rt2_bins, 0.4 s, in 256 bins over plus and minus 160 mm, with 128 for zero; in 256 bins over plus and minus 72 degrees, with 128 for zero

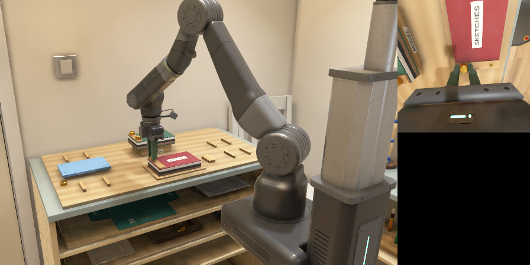R 551 174 68, 0 0 -100, -100 0 0, 21. Base. Camera -579 654 550, 82 -49 -31, -51 -86 1

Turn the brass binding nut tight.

0 127 128 128 128 128 37 220 128 128 128
